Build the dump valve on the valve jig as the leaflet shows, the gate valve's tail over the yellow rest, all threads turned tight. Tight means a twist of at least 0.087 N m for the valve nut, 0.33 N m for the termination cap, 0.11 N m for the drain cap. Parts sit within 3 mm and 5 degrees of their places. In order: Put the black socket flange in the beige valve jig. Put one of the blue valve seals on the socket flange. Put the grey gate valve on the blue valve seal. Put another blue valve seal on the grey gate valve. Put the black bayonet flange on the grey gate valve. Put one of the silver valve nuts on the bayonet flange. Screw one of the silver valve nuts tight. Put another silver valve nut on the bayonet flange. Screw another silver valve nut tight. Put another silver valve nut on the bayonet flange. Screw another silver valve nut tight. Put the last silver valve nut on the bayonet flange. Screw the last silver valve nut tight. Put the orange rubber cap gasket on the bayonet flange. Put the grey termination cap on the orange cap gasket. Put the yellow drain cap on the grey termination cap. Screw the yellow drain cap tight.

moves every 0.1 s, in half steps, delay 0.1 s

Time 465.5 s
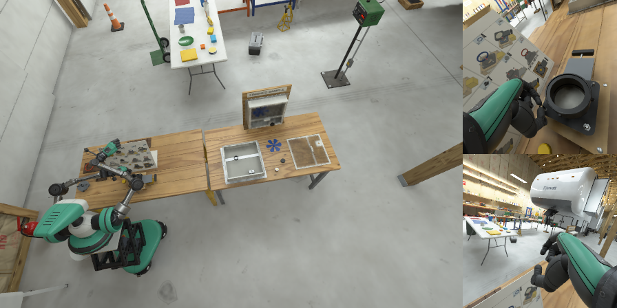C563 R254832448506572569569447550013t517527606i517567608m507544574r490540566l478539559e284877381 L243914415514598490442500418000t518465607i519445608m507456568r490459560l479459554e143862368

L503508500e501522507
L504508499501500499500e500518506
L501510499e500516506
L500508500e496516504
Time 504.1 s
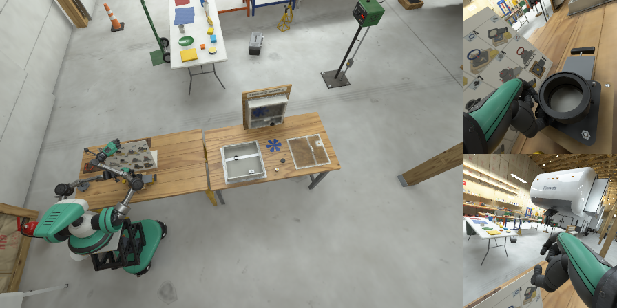C563 R254832447506572569569447549013t517527606i517567608m507544574r490540566l478539559e284877381 L246920416516598493442503418004t521467606i518439608m506457574r490460566l479461560e142874371

L481502515
L477502516t494500500e489496500
L474504514
L472504505
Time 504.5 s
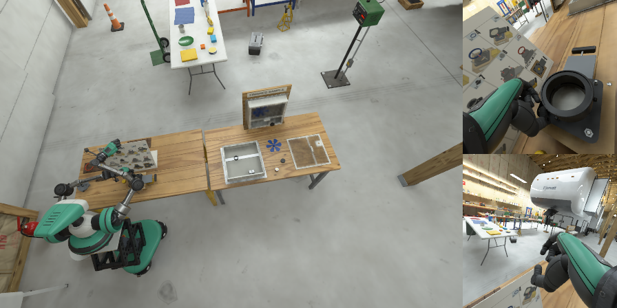C563 R255832447506572569569447549013t517527606i517567608m507544574r490540566l478539559e284877381 L245920416516598493442503418004t524467607i518439608m506457574r490460566l479461560e142874371

L476502498501494499500t488501500
L490498496507484496500t487502500
L512496489509476495500t495500499
L514496489506470497500t502500500
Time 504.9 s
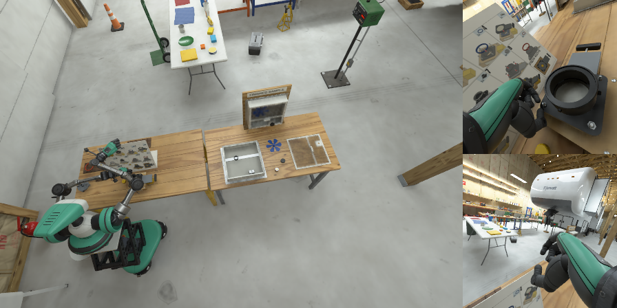C563 R253832448506572569568447550013t517527606i517567608m507544574r490540566l478539559e283877382 L242920416518598497449507414004t513467607i518439608m506457574r490460566l479461560e139871371

L507498493503468500500t504500500e517500500
L500498497501470499500t504500500e516506502
L499500499500476500500
hold
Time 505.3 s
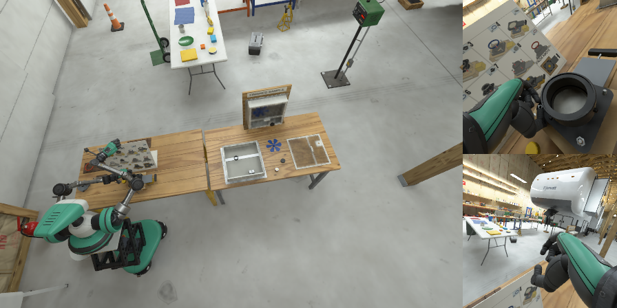C563 R254832448506572569569447550013t517527606i517567608m507544574r490540566l478539559e284877381 L243920415519598502466509406004t517467606i518439608m506457574r490460566l479461560e142871371

hold
hold
Lt500502500i500498500
L500502500
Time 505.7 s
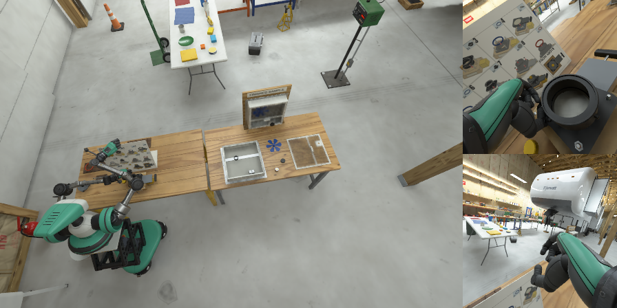C563 R254832448506572569569447550013t517527606i517567608m507544574r490540566l478539559e284877381 L243920415519598503471508405004t518467606i518439608m506457574r490460566l479461560e143871371

L500504500
L501506499e500516503
L501504499e498524504
L500506500e498524504
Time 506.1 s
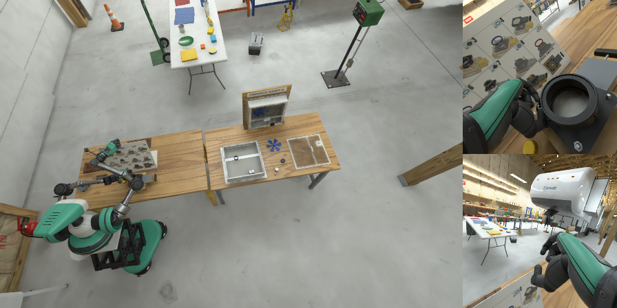C563 R254832448506572569569447550013t517527606i517567608m507544574r490540567l478539559e284877381 L244920415519598503471508405007t517469606i518437608m506457574r490460566l479461560e143872371

L500508500e497518503
L500510500
Lt500500501
hold
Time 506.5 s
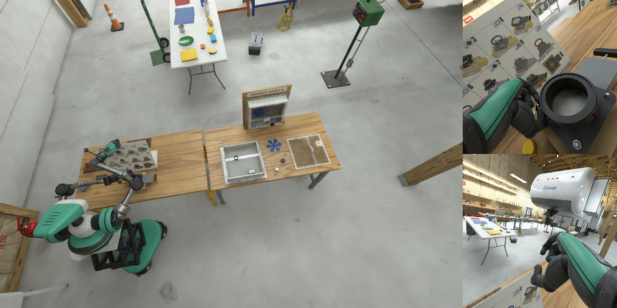C563 R254832447506572569569447549013t517527606i517567608m507544574r490540566l478539559e284877381 L243921414519598503471508405006t518468605i518437608m506457574r490460566l479461560e143875372

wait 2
L498508504t500499502i500503500
L498508507501500499500t499496502i500506500
hold
Lt500497501i501506499
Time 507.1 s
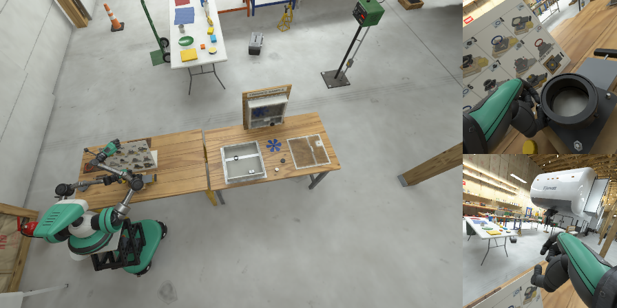C563 R254832447506572569569447549013t517527606i517567608m507544574r490540566l478539559e284877381 L243921415520598503471509405002t518466606i518440609m506457574r490460566l479461560e143876372

Lt500503500i501506499
Li500506499
Lt500502501i500501500
Lt501494499i501505497m500500498r500500499l500500499
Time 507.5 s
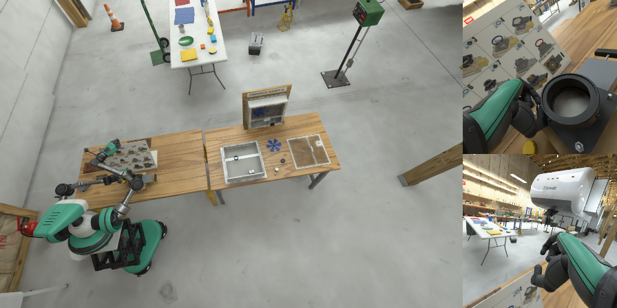C563 R254832448506572569569447550013t517527606i517567608m507544574r490540566l478539559e284877381 L243921415520598504471509405001t518468605i519446608m506457575r490460566l479461560e142876372

Lt501486495i502510492m500500497r500500497l500500497
Lt502483491i503515489l501500497
Lt501484492m500500497r500500497
Li502514491m500500497r500500497l501499498
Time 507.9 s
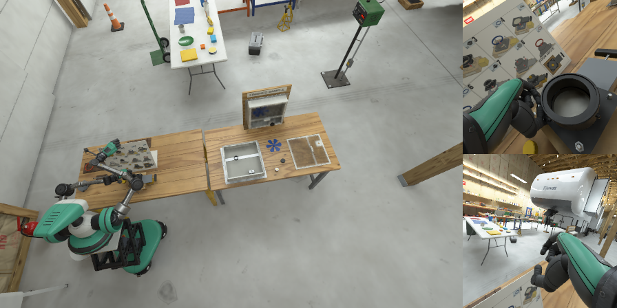C563 R254832447506572569569447549013t517527606i517567608m507544574r490540566l478539559e284877381 L243921415520598504471509405000t518464604i520447606m506456572r490460563l479461557e142876372

Lt502485493m500500497l500500498
L500508500500512503500m500500497r500500497l500500498
L500510500500526503500m500500497r500500497l500500498
L500510500499532501500
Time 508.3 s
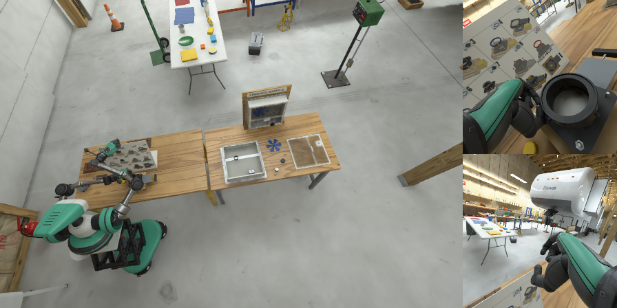C563 R254832447506572569569447549013t517527606i517567608m507544574r490540566l478539559e284877381 L243921415519598502463509407000t517463605i519447607m507456568r490460560l479460554e141876372

L500510500499534501500m500500497r500499497l500499498
L501510499499534501500
L501510499499536501500m500500497l500499498
L501510499497536500500
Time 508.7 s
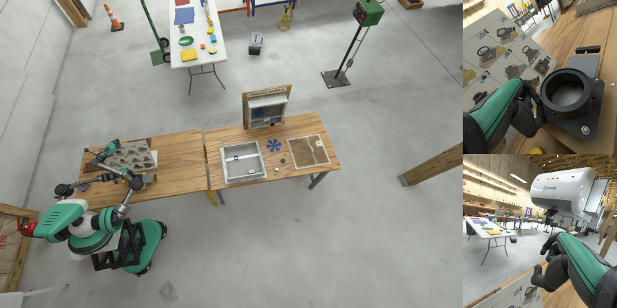C563 R254832448506572569569447550013t517527606i517567608m507544574r490540566l478539559e284877381 L244920415519598497442509419000t518464605i519447607m507456565r491459557l479459552e138879372

L501510499500536500500m500499498r499499499l500499499e493516501
L501510499500534500500e494516500
L501510499500534500500e500520500
L503510497499536501500i503515489r500498499e506524500
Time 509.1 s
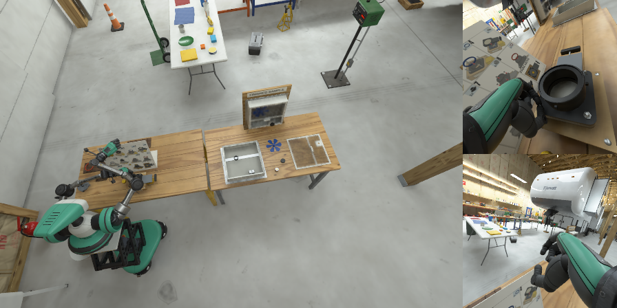C563 R254832448506572569569447550013t517527606i517567608m507544574r490540566l478539559e284877381 L244920415518598494427509433000t519464605i519446607m507455563r490458556l478458551e138881372

L503510497500534500500e510524502
L502510496500522500500e507516502
L502510496500510500500
hold
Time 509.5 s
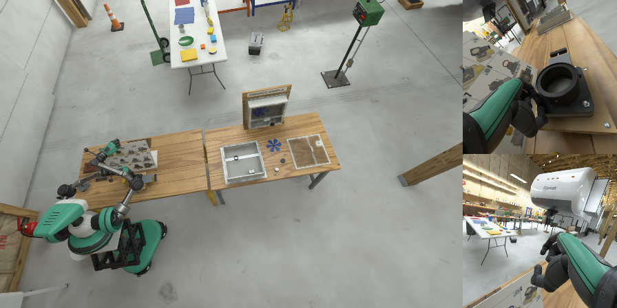C563 R254832448506572569569447550013t517527606i517567608m507544574r490540566l478539559e284877381 L244920415516598491416509447000t520464605i519446608m507455563r490457556l478458551e139885372

hold
L500500500500500500500t498486492
hold
Li503516488
hold
L500500500500500500500
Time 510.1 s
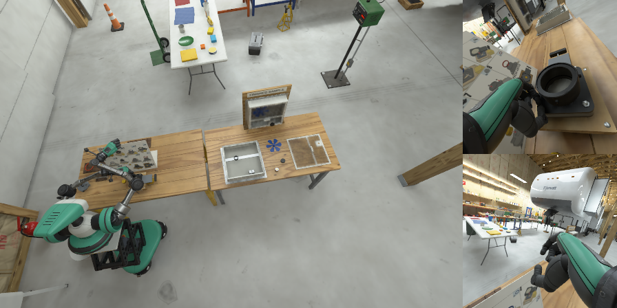C563 R254832448506572569569447549013t517527606i517567608m507544574r490540566l478539559e284877381 L244920415516598491416509447000t520464605i519446608m507455563r490457556l478458551e139885372

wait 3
Lt499487493
L501504499t499493497i502508495
L500510497500502500500t500501500i500501500
L502512496i500499500
L500512497499502501500t500502501i499498500
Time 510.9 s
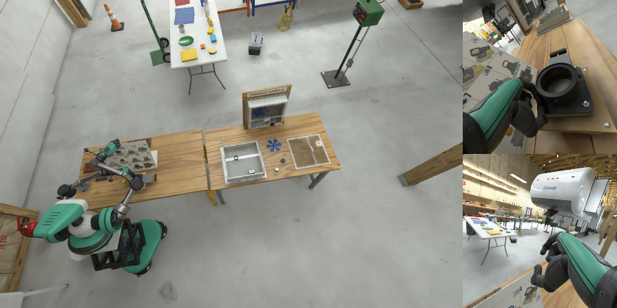C563 R254832448506572569569447550013t517527606i517567608m507544574r490540566l478539559e284877381 L244920415517598491415509447000t520464604i520445608m507455563r490457556l478458551e139885372

Lt500503501i499497500
Lt500505502i499496500
L501508499t499508502i498492499m500501505r500501502l500501503
Lt499505502i499494500m500500506r500501505l500501504
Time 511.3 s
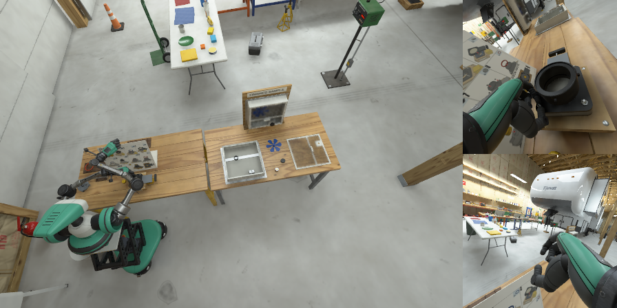C563 R254832448506572569569447550013t517527606i517567608m507544574r490540567l478539559e284877381 L243921415516598490415509448003t520467605i519442607m507455563r490457556l478458551e139885372

Lt498503502m500500506r500501506l501501504
Lt498499501m500500506r500501505l501501505
Lt499500501i500501500m500501506r500502506l501501505
Lt499498500i500504499m500501503r500501503l501501503
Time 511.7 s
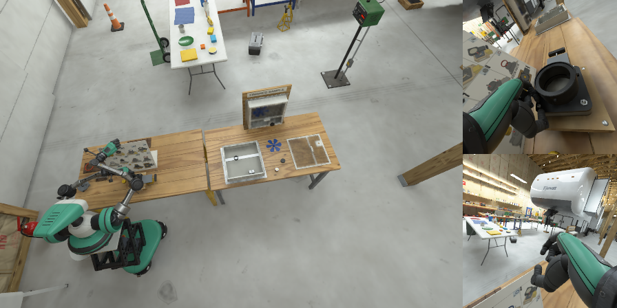C563 R254832447506572569569447549013t517527606i517567608m507544574r490540566l478539559e284877381 L243921415516598490415509448008t518469605i518437608m507456572r490459563l478460558e139885372

Lt500495499i501506497m500500498r500500499l501500498
Li501506497m500500497r500500497
Lt500500501i500497501m499500502r500500502l500500501
Lt500502502
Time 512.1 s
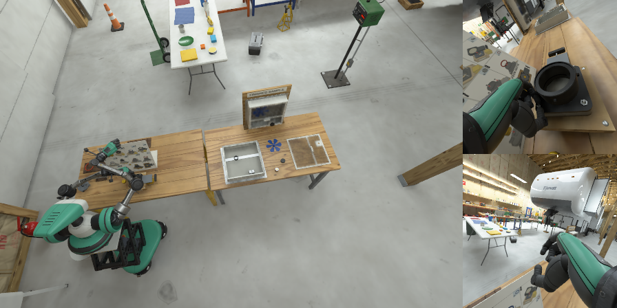C563 R254832448506572569569447549013t517527606i517567608m507544574r490540566l478539559e284877381 L244921415516598490415508448001t518466604i519443605m507457571r491459562l479460556e139886372

Lt500503503
hold
Li499500500
hold
hold
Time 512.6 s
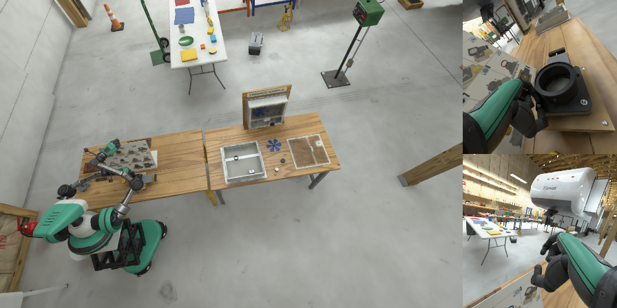C563 R254832447506572569569447549013t517527606i517567608m507544574r490540566l478539559e284877381 L243921415516598490415509448006t518468605i518437608m506457574r490460566l478461559e139885372

hold
L501508501500480500500
L501508501500456500500
L501508499500430500500e497484500
L501506499500416500500
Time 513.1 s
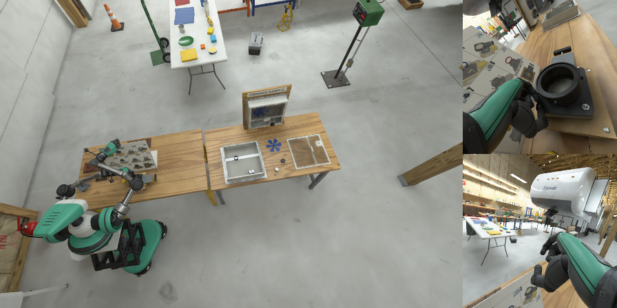C563 R254832447506572569569447550013t517527606i517567608m507544574r490540566l478539559e284877381 L243921415517598492423509436006t518468605i518437608m506457574r491460566l478461559e138883372

L504506499501420499500e527470499
L504506502503438500500
L501508501501464501500
L501508501
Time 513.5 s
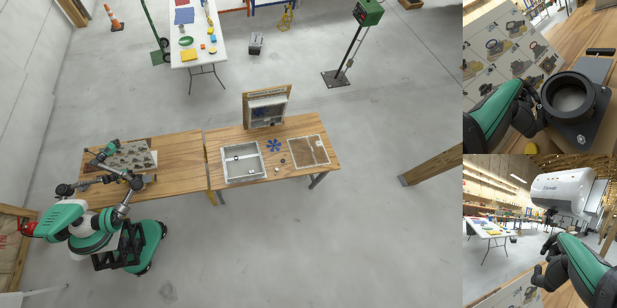C563 R254832447506572569569447549013t517527606i517567608m507544574r490540566l478539559e284877381 L244921415520598503469509405006t518468605i518437608m506457574r491460566l478461559e142878372

L500506503500496500500
hold
hold
L501508501
